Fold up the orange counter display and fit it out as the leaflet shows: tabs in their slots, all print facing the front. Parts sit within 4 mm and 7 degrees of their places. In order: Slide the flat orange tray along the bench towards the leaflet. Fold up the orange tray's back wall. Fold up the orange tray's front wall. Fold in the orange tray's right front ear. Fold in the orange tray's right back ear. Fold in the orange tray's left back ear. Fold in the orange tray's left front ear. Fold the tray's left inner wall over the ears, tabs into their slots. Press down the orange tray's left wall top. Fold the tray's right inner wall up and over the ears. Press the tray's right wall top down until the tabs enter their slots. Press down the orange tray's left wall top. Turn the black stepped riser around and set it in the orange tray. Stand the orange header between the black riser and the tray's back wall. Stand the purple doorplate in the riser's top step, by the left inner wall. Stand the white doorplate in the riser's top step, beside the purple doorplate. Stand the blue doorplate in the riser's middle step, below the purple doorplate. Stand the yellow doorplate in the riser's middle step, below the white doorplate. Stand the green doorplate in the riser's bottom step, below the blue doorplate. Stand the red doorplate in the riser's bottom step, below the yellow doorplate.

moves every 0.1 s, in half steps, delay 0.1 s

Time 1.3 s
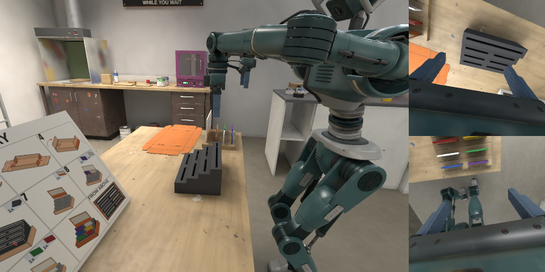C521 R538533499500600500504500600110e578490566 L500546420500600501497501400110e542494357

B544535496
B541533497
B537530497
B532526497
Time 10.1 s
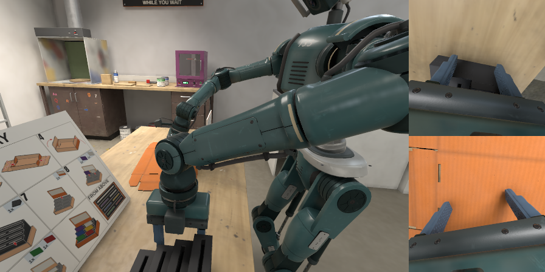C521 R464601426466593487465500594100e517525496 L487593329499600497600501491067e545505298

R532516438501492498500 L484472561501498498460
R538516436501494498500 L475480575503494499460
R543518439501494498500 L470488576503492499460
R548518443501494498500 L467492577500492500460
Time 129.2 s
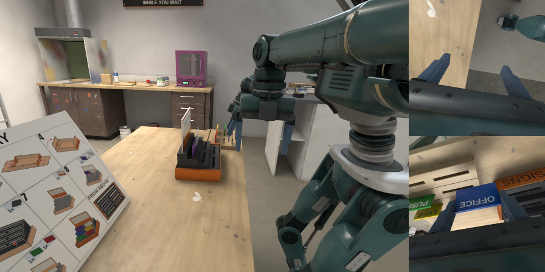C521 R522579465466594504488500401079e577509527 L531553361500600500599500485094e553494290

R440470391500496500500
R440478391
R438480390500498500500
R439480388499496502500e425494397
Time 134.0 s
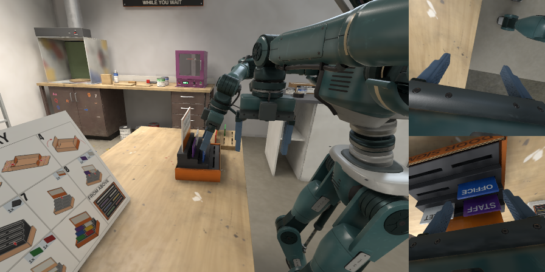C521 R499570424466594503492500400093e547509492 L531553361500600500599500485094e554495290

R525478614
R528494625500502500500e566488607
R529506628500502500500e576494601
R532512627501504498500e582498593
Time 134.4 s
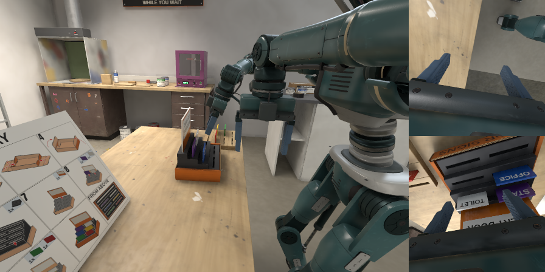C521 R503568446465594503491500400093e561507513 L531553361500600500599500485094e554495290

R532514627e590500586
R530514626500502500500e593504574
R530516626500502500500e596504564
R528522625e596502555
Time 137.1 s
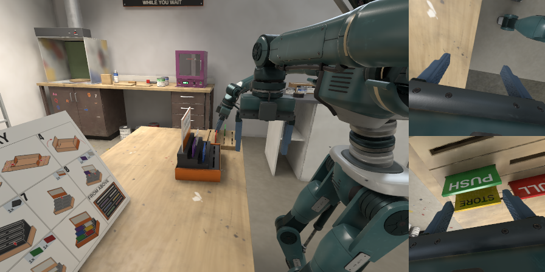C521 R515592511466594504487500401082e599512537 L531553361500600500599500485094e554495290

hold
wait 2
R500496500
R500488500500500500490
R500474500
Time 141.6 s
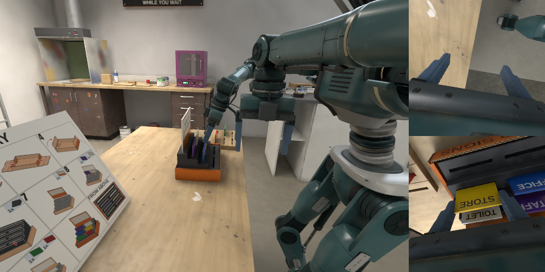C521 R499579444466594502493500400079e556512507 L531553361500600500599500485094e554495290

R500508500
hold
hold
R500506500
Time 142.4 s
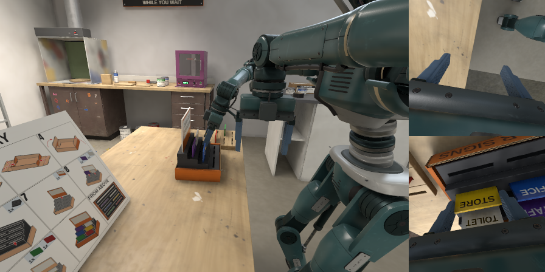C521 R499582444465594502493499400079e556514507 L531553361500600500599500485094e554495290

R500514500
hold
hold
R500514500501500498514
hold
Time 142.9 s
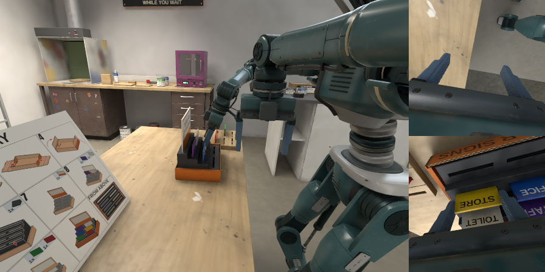C521 R500583444466594502493500400083e556514507 L531553361500600500599500485094e554495290

R498508499500500500500
R500498500
R500494500
R499480502
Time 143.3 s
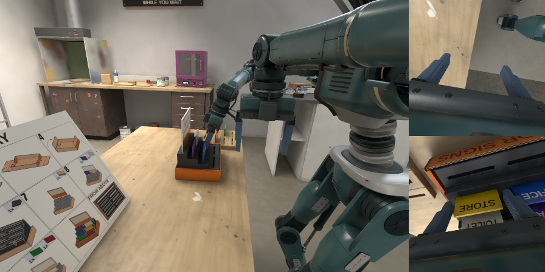C521 R499584444466594502493499400093e556515507 L531553361500600500599500485094e554495290

R500464500
R500456500
R501456503
R509454522
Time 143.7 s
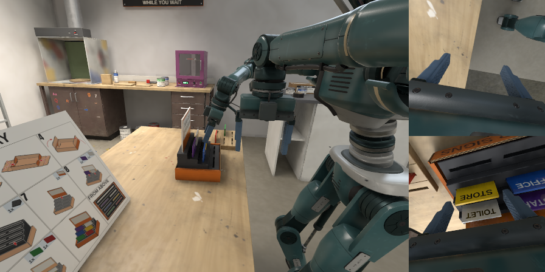C521 R500576444466594502493500400093e557511508 L531553361500600500599500485094e554495290

R518450544e531468542
R532458571500502500500e551470560
R542474592500504500500e568482571
R548494603e583494576
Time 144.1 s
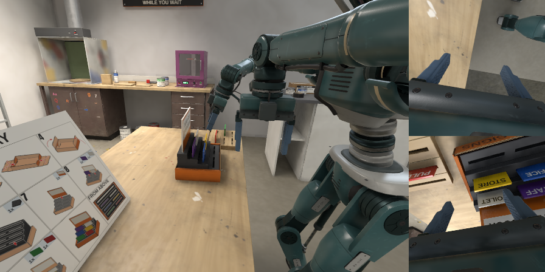C521 R505567458465594503491500400093e567505519 L531553361500600500599500485094e554495290

R549508606500502500500
R547514605500502500500
R545520604501504498500
R542530602
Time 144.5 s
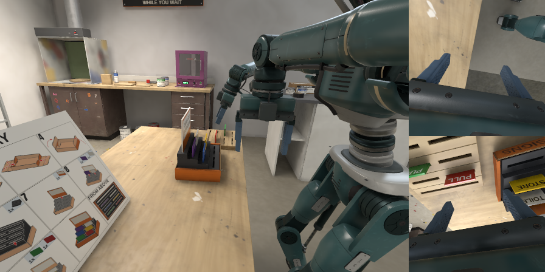C521 R516570483466594503489500401093e587506533 L531553361500600500599500485094e554495290

R537538602500504500500
R535544602
R533546598500502500500
R526538579501502498500
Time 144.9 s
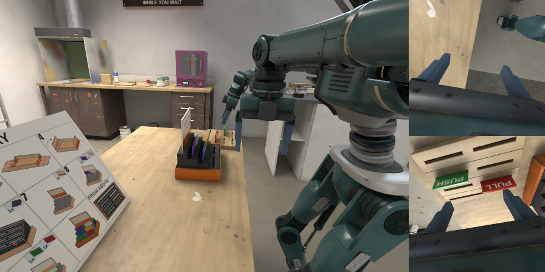C521 R524580505466594504487500401093e605509538 L531553361500600500599500485094e554495290

R518526555
R507512528500502500500
R502504510
hold
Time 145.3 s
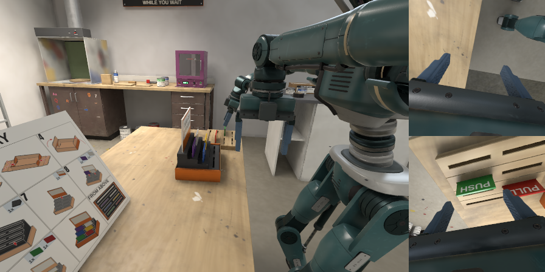C521 R525582510466594504487499401093e610509539 L531553361500600500599500485094e554495290

R500500500
R500502500
R500512500
R500522500
R498534499
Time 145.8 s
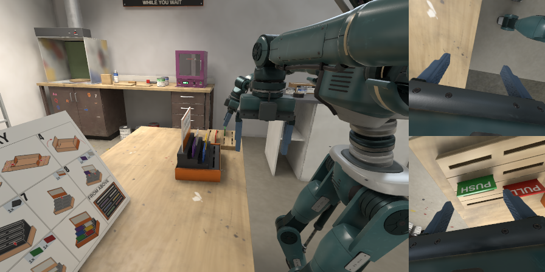C521 R525584510466594504487500401093e609509539 L531553361500600500599500485094e554495290

R500540500e487504498
R500536500e486502498
R498524499500500500479
R500514500
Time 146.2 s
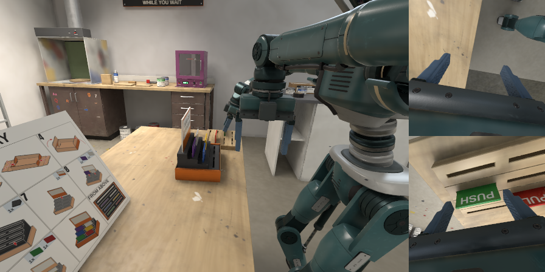C521 R525591510466594504487500401093e607510539 L531553361500600500599500485094e554495290

hold
hold
R501498498
R501488498
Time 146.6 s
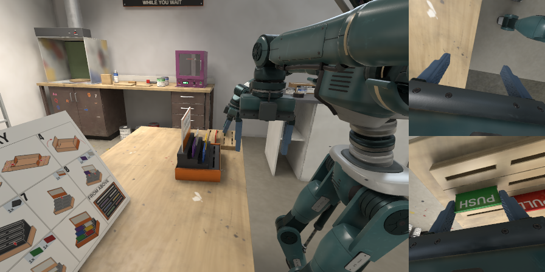C521 R525592510466594504487500401079e607510539 L531553361500600500599500485094e554495290

R499476497
R498462490500500500490
R495456473
R488458438500498500500
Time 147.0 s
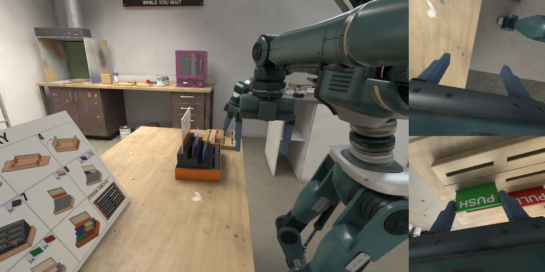C521 R525586508466594504487500401079e607509539 L531553361500600500599500485094e554495290

R481464406
R476468389500498500500e419498479
R475470386500498500500e413496473
R475472386500496500500e406496464
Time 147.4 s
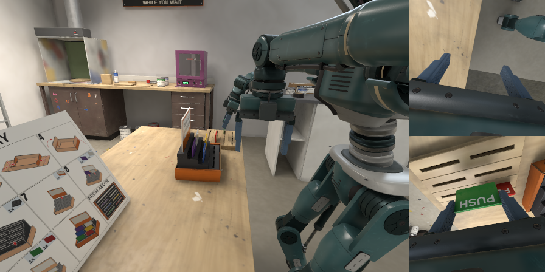C521 R521579488466594504488500401079e592509535 L531553361500600500599500485094e554494290

R475474386e403496453
R474480383500498500500
R474488383500498500500
R474496383
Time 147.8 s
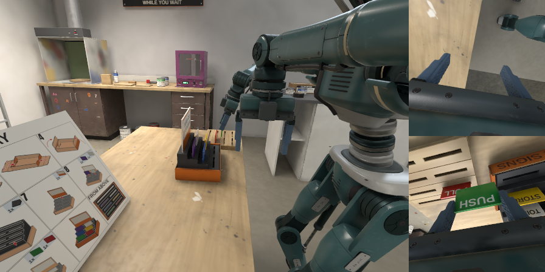C521 R515574461466594503490500401079e572509523 L531553361500600500599500485094e554495290

R474498383499498502500
R474500383500496500500e421506411
R474500383e427502403
R477500382e437504401
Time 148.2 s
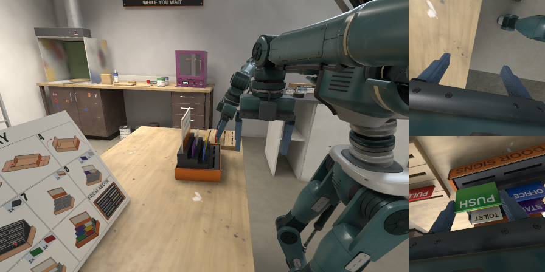C521 R510573439466594503491500400079e554510505 L531553361500600500599500485094e553494290

R478504389499498502500e449506404
R483516421e468510429
R490530455e485522457
R497534483e495518482
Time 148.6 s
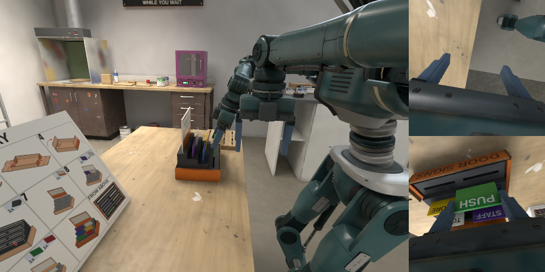C521 R506576419466594503492500400079e547513489 L531553361500600500599500485094e554495290

R499530497e499516493
R499516502
hold
hold
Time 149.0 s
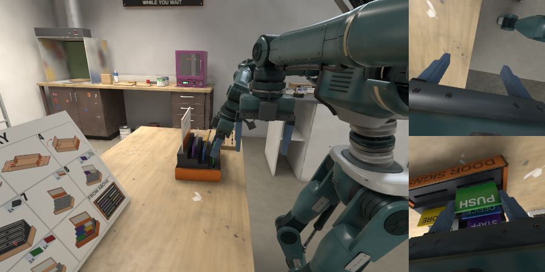C521 R506581418466594502492499400079e547515488 L531553361500600500599500485094e554495290

R502508501
R503514499503498499500
R503512499
hold
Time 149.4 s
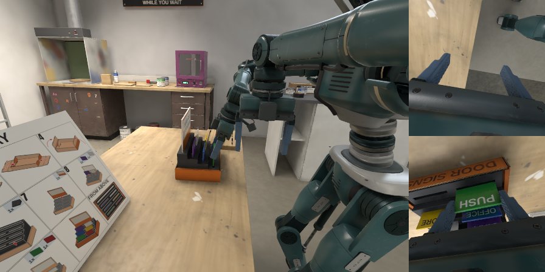C521 R507583417466594503493501400079e546516488 L531553361500600500599500485094e554495290

hold
R500500500
hold
R498502499498502499500
hold
R500506500
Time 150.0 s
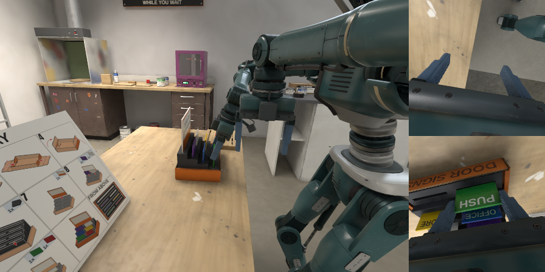C521 R507583417466594503492500400079e547516488 L531553361500600500599500485094e554495290

R500508500
R500512500
R500512500
hold
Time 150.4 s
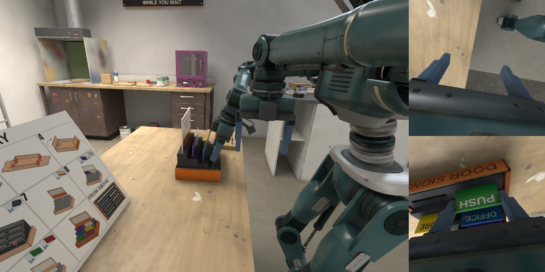C521 R507585417466594503492500400079e547517487 L531553361500600500599500485094e554495290

hold
hold
R500508500
R500512500
R500518500
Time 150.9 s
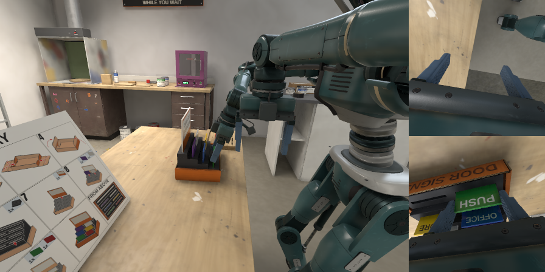C521 R507586417466594503492500400079e547518487 L531553361500600500599500485094e554495290

R500520500
R500518500
hold
hold
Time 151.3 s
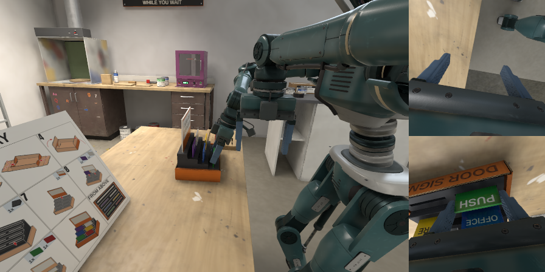C521 R506587417466594502492499400079e547518487 L531553361500600500599500485094e554495290

R500518500503500499514
hold
R498508499
hold
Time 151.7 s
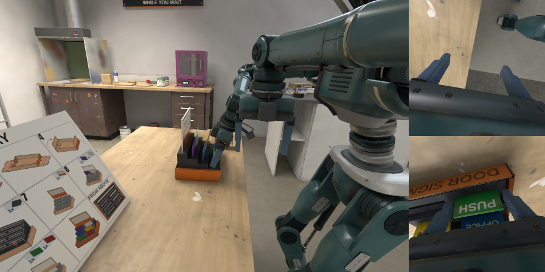C521 R506589417466594503492500400093e547519487 L531553361500600500599500485094e554495290

R500486500
R500468500
R500456500
R500456500
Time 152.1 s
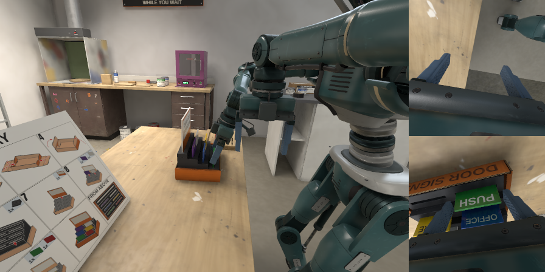C521 R507584417466594503492500400093e547517487 L531553361500600500599500485094e554495290

R499452515
R501446543498502499500
R503446577
R507456605500502500500
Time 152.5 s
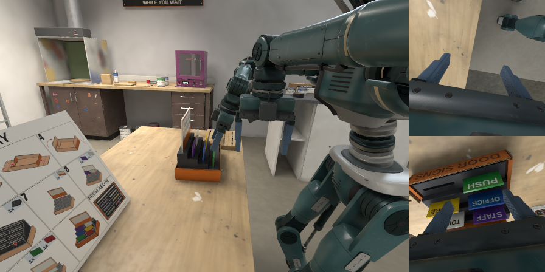C521 R507573426466594503491500400093e550511496 L531553361500600500599500485094e554495290

R512476621500502500500e561476603
R520498629500504500500e573484602
R521516630
R521526630500502500500
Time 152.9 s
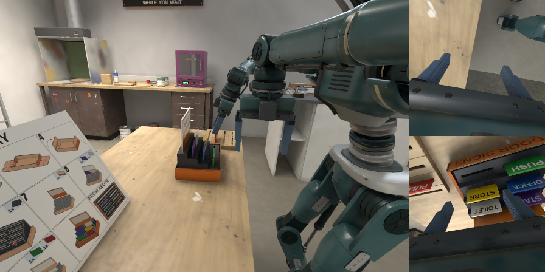C521 R510571453466594503489500401093e564508517 L531553361500600500599500485094e554495290

R515532630500502500500
R507544628500504500500
R502546610e569504542
R500536582e546504524
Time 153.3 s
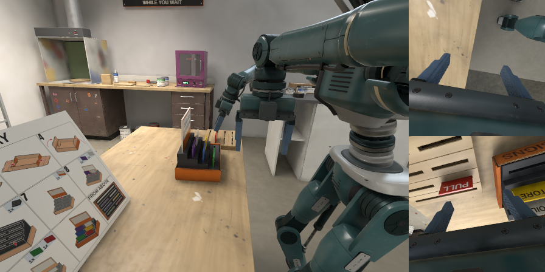C521 R512579479466594503488499401093e582510530 L531553361500600500599500485094e554495290

R498520550502502501500e523502511
R501510521
R500502504
hold
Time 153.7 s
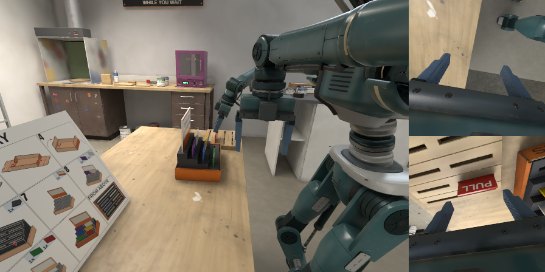C521 R512582485466594504487500401093e586510532 L531553361500600500599500485094e554495290

hold
R499510497
R500522496
R502534496
R501540498
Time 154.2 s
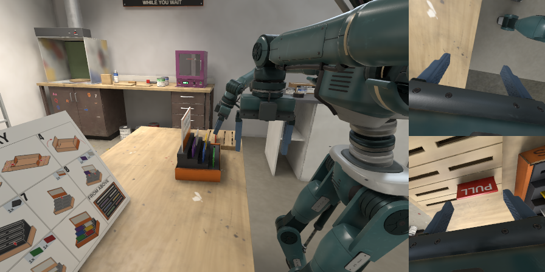C521 R512586485466594505487500401093e585512531 L531553361500600500599500485094e554495290

R500536500
R500526500500500500479
R500514500
hold
